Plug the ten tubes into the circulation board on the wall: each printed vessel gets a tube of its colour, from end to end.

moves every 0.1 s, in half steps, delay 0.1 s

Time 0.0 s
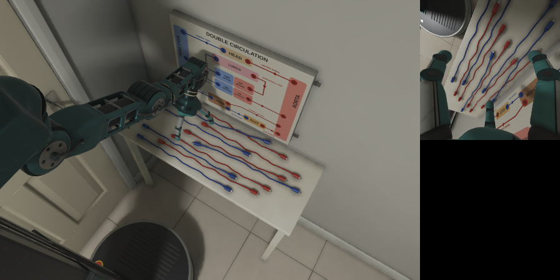C560 R476765425500600500551500586148t500416653i573542653m427542653e452682388

hold
R502502507504500499500t500506500i495497500m505497500
R503508517511502500500t500512500i490494500m510494500
R502512527518504498500t500511500i490494500m510494500
R503512537525504497500t500508500i491495500m509495500
R501510542531504497500t500506500i491495500m509495500
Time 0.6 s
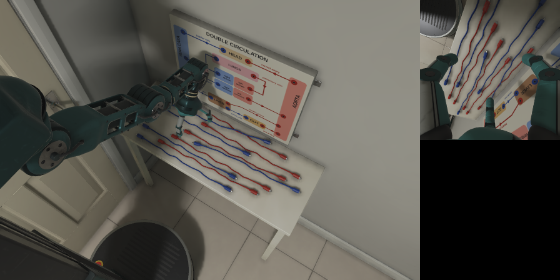C560 R476767429501600510553491584127t500428653i562536653m438536653e452684387

R499504544534506497500t500505500i491495500m509495500
R495494537534506497500t500506500i491495500m509495500
R491484533537504497500t500507500i491495500m509495500
R485476524537504497500t500508500i490494500m510494500
R482468516535504495500t500508500i490494500m510494500
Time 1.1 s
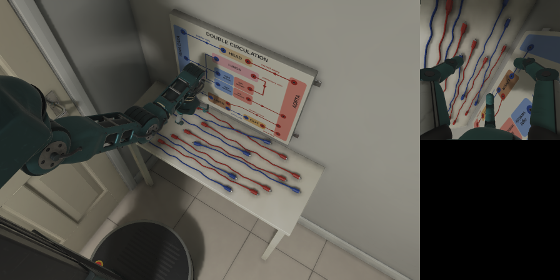C560 R475765440505591540556464575099t500438653i549528653m451528653e446697377

R477456509537504494500t500508500i490494500m510494500
R473446505537504494500t500508500i490494500m510494500
R467436499537504494500t500508500i489494500m511494500
R463426495537504494500t500510500i495497500m505497500
R460420489535504495500t500512500i495497500m505497500
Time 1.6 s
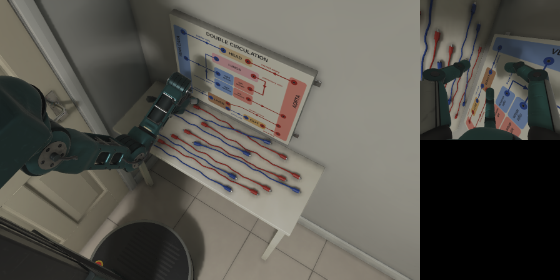C560 R467749442513571569556437554065t500453653i532519653m468519653e434712358

R459414485534502494500t500512500
R459412482532502495500t500504499i492496498m508496498
R457410481531502497500t500511497i483490494m517490494
R456410479530500495500t500503499i498499499m502499499
R457412478530500495500t500501501i506504502m494504502
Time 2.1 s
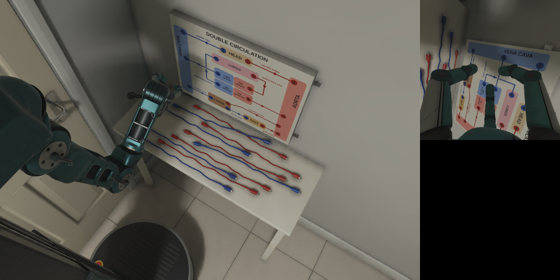C560 R457727438517550585554423534037t500467651i520512650m480512650e427717348

R460414478528500497500
R460416478525500497500
R464424479523500497500i502501500m498501500
R470436482521500498500
R476448485518500498500
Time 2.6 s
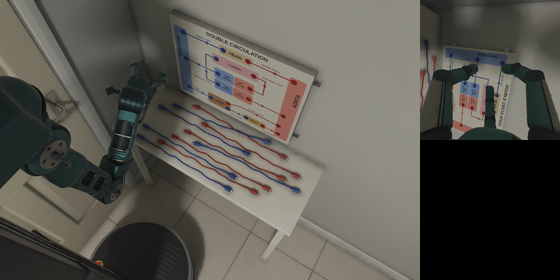C560 R446704432518528594551415515052t500466653i529517653m471517653e421719340

R481458488514500497500
R487474493
R494490497503498500500
hold
hold
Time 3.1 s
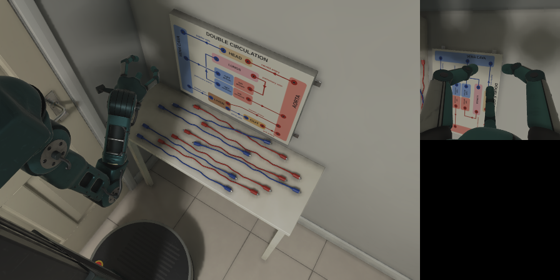C560 R443696430518520596550414508052t500466653i530517652m470517652e420719338

hold
R500502500
R500508500e499508499
R500516500e499516499
R500522500e500524500
R501528501e500530500
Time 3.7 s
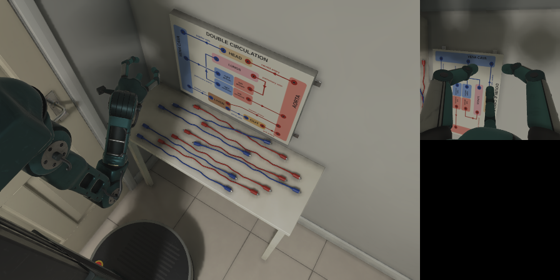C560 R443698430518520596550414508052t500466653i530517652m470517652e419721338

R500536500e500536500
R500542500e497542497
R500548500e496542493
R500548500e496542493
R500542500e497542497
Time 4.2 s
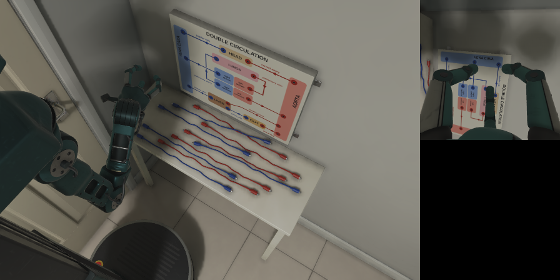C560 R443709430518520596550414508052t500466653i530517652m470517652e419730337

R500542500e499540499
R500538500e500540500
R500538500e500540500
R500536500e501540501
R500540500e500540500
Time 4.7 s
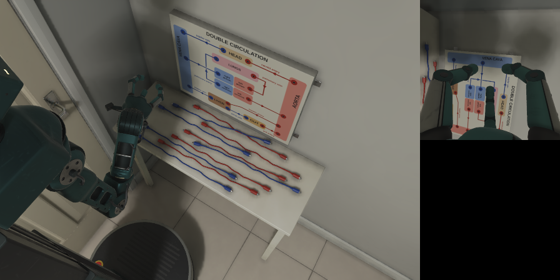C560 R443720430518520596550414508052t500466653i530517652m470517652e419741337

R500540500e500540500
R500538500e500540500
R500536500e501540501
R500540500e499540499
R500542500e499540499
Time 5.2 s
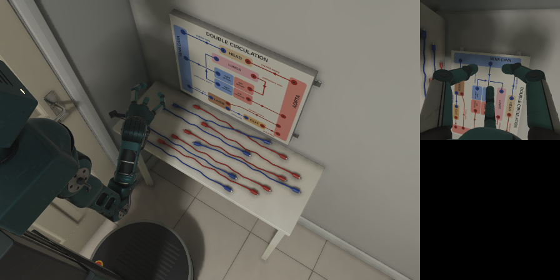C560 R443730430518520596550414508052t500466653i530517652m470517652e419751337

R500542500e499540499
R500540500e500540500
R500538500e500540500
R500536500e501540504
R500540500e501542501
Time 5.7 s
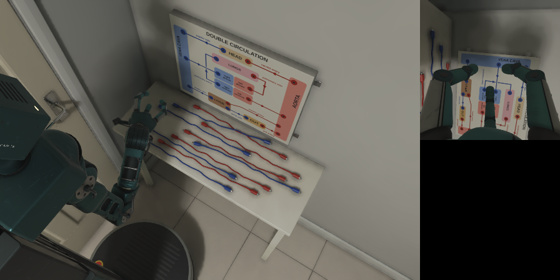C560 R443741430518520596550414508052t500466653i530517652m470517652e419762336

R500540500e500542500
R500540500e500540500
R500540500e499540499
R501540501e499540499
R500538500e500540500
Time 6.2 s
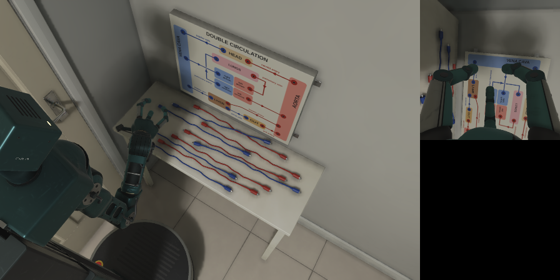C560 R443752430518520596550414508052t500466653i530517652m470517652e419773337

R500538500e501540501
R500540500e500540500
R500540500e499540499
R500538500e500540500
R500538500e500540500
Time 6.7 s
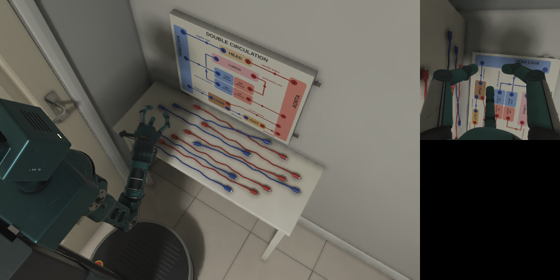C560 R443763430518520596550414508052t500466653i530517652m470517652e419784337

R500538500e500540500
R500540500e500540500
R500540500e500542500
R500540500e500542500
R500540500e500542500
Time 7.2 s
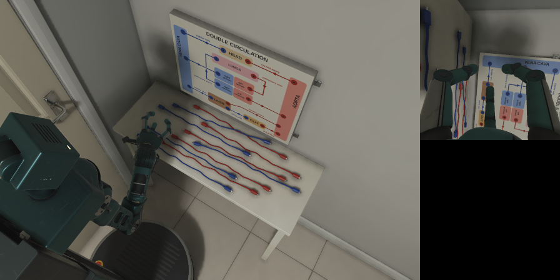C560 R443774430518520596550414508052t500466653i530517652m470517652e419797337

R500538500e501542501
R500534500e503540506
R500526500e504538510
R500518500e504526507
R500510500e501514501
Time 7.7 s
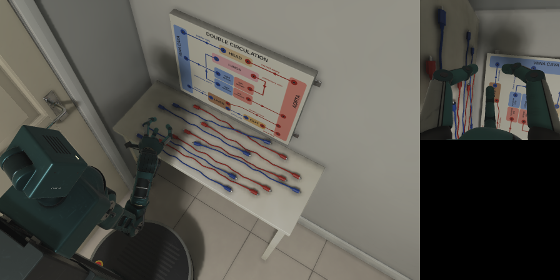C560 R443783430518520596550414508052t500466653i530517652m470517652e419805338

hold
R500502500
hold
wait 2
B501500497
B506500486
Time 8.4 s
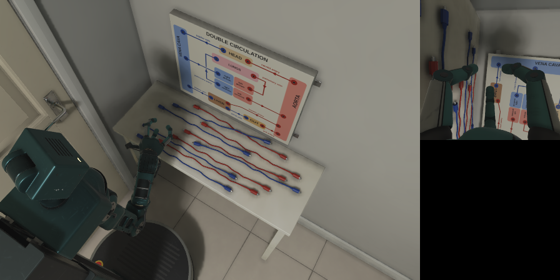C560 R443784430518520596550414508052t500466653i530517652m470517652e420807338

B514500468
R504502501500502500500 B520499454
B522499450
B518499460
B509500479
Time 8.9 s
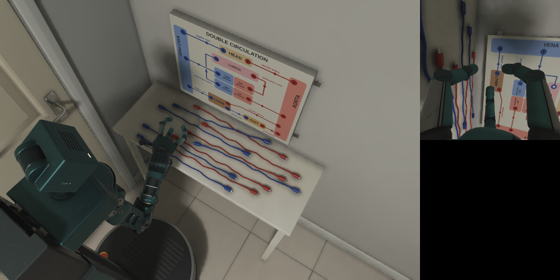C560 R461784431530520593551414502052t500466653i530517652m470517652e427807342

hold
R494498498
hold
hold
hold
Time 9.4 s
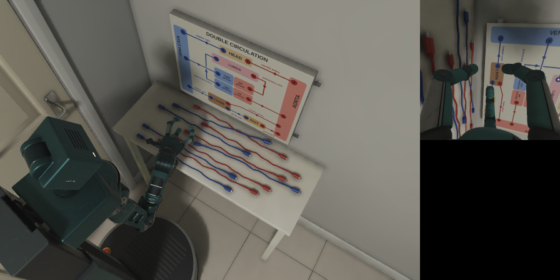C560 R466784430534520592551414500052t500466653i530517652m470517652e429807343

hold
hold
E504497
E522484
E546466
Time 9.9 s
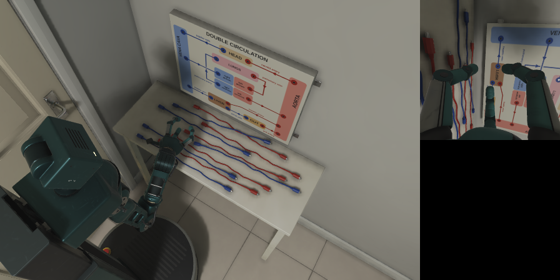C560 R466784431534520592551414500052t500466653i530517652m470517652e429807343

E562454
E557458
hold
hold
hold
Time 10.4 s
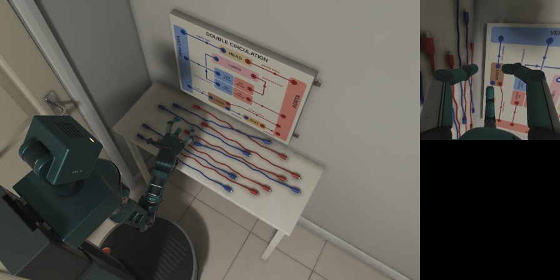C560 R466784431534520592551414500052t500466653i530517652m470517652e429807343

hold
hold
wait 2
R517506496494500489500
R538514493488500476500
R556522490482498465500
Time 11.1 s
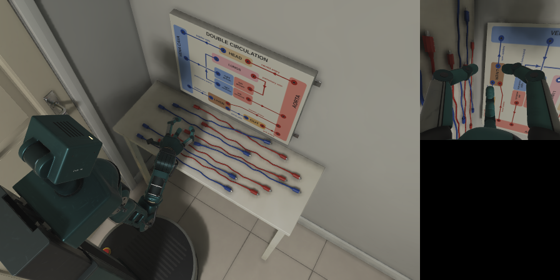C560 R468785430534520592548412501052t500466653i530517652m470517652e429807343

R568528486477498459500
R576528479471498454500
R578524475467498452500
R578522473462498453500
R580520471459498456500
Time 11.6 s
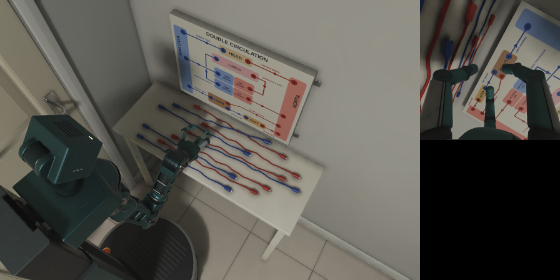C560 R488792425542528587508404527052t500466653i530517652m470517652e434806347

R577518471457498460500
R576514469454496463500
R574512468451496465500
R574510468448496468500
R573508466446496472500
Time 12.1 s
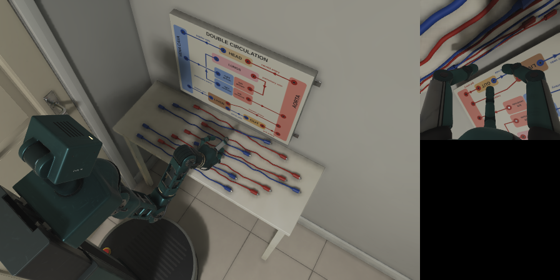C560 R507796417550543575477423559052t500466653i530517652m470517652e440804352

R570506466446496474500
R569504467445496477500
R567502469442496480500
R564500468442496483500
R563498467442496485500
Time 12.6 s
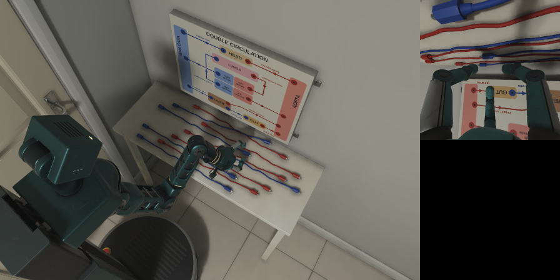C560 R528799406560565547460474588052t500466653i530517652m470517652e451798361

R562496468442496485500
R562496468441494488500
R559498468441494491500
R556498467441496491500
R554496469441496491500
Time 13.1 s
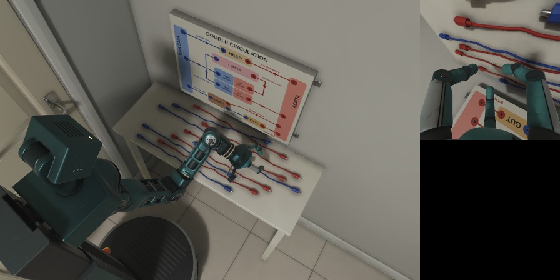C560 R544798397565575515455522587052t500466653i530517652m470517652e457794366

R554496469441494494500
R556498467441494497500
R556500467442494495500
R553502467443492497500
R552508468445492499500
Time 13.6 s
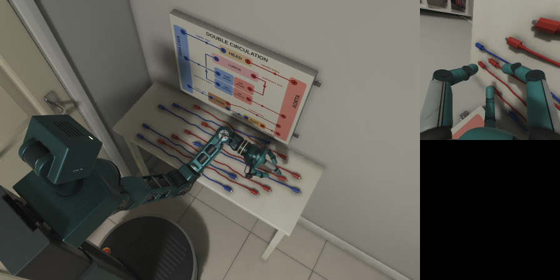C560 R560798386569568474453569555052t500466653i530517652m470517652e464788370

R549516468453494499500
R543526473466494499500
R530532480483496501500
R518534488497500500500
R509520495
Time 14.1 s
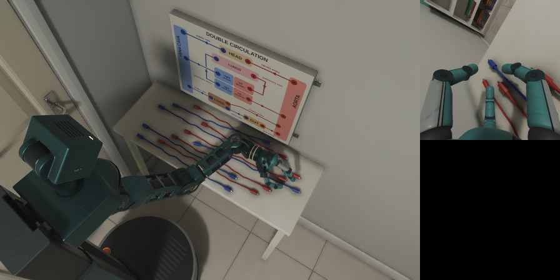C560 R571802379570557457450582528052t500466653i530517652m470517652e469785369

hold
R500500500
hold
R502502499t500504500i498499500m502499500
R509506495t500509500i493496500m507496500
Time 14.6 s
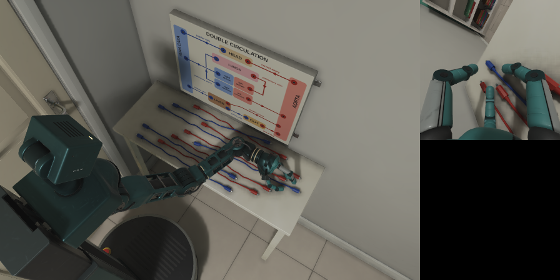C560 R572805379570557458451582530052t500466653i530517652m470517652e470784369

R515510490t500513500i490494500m510494500
R517512489t500512500i490494500m510494500
R517512489500498500500t500506500i496497500m504497500
R515512490t500503500i495497500m505497500
R514514491t500503499i497498499m503498499
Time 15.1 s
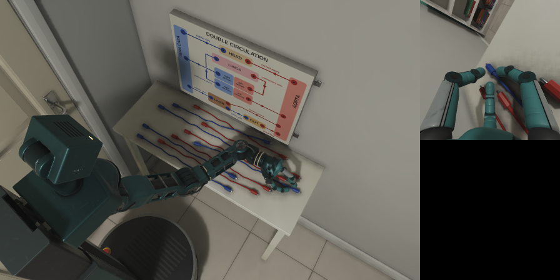C560 R576808376570557458451582529026t500481653i519511653m481511653e472782369

R511514494t500507497i493496497m507496497
R507514497t500501500i499499500m501499500
R506510498t500498501i500500501m500500501
R503508497t500500501i501500501m499500501
R500512497t500504500i497499501m502499501
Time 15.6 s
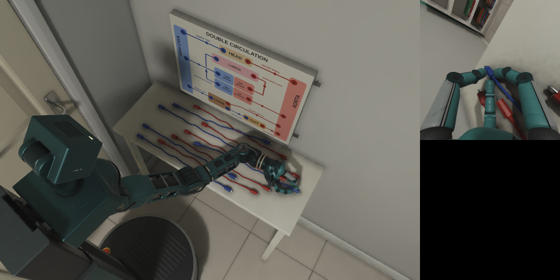C560 R578811375571557458451582529017t500483652i515508652m486508652e474780369

R500516497t500504500m503498501
Ri498499501
Rt500501499i498499499m501499499
Rt500504498i496498497m504498497
Rt500503498
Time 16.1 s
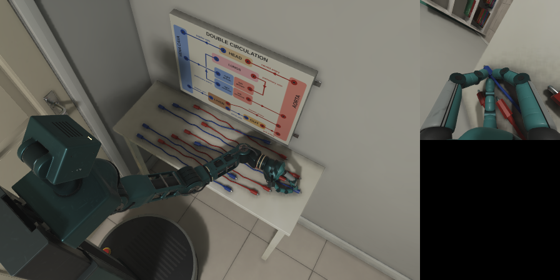C560 R578811375571557458451582529009t500488652i511506652m489507652e475780369

Rt500504499i495497498m505497498
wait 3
Rt500503499
hold
R499508498
R494494502m505497498
R487476506
R473450517503500500500
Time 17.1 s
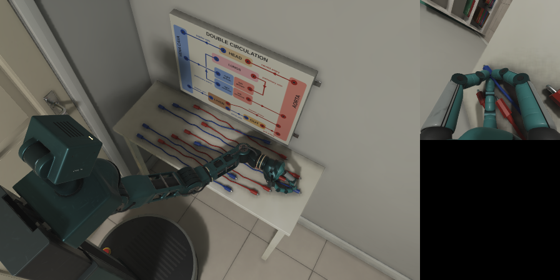C560 R578810375570557458451582529006t500490651i510506651m489506651e474781369

R457436530507498499500t500503498i494497497
R446436541517492499500
R441440548529488497500
R436442552537484498500t500503499
R433442554541478500500
